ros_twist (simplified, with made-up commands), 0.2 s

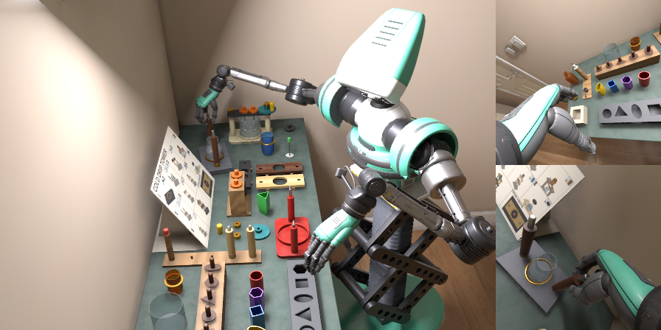R 397 -719 164, -2 0 -100, 100 5 -2, 20, tips 15 29 124, 23 64 126, 6 64 125, -10 40 66, -21 39 59. L 471 371 309, 0 0 -100, -100 0 0, 96, tips 15 12 123, 21 -106 124, 4 -106 125, -12 -107 122, -28 -104 102. Base. Camera 991 1209 1226, -31 -78 -54, -91 41 -8

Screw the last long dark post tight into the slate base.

right_twist: {linear: {x: 0.001, y: 0.002, z: -0.002}, angular: {x: -0.01, y: -0.02, z: -1.64}}
right_gripper: {position: 0.004}
right_thumb: {thumb_x: 0.002, thumb_y: 0.015, thumb_z: -0.003}
right_index: {index_x: -0.002, index_y: -0.009, index_z: -0.005}
right_middle: {middle_x: 0.000, middle_y: -0.007, middle_z: -0.003}
right_ring: {ring_x: 0.000, ring_y: 0.003, ring_z: -0.009}
right_little: {little_x: 0.002, little_y: 0.000, little_z: -0.008}
left_twist: {linear: {x: 0.000, y: 0.000, z: 0.000}, angular: {x: 0.00, y: 0.00, z: 0.00}}
left_gripper: {position: 0.096}
left_thumb: {thumb_x: 0.000, thumb_y: 0.000, thumb_z: 0.000}
left_index: {index_x: 0.000, index_y: 0.000, index_z: 0.000}
left_middle: {middle_x: 0.000, middle_y: 0.000, middle_z: 0.000}
left_ring: {ring_x: 0.000, ring_y: 0.000, ring_z: 0.000}
left_little: {little_x: 0.000, little_y: 0.000, little_z: 0.000}
cmd_vel: {linear: {x: 0.000, y: 0.000}, angular: {z: 0.00}}
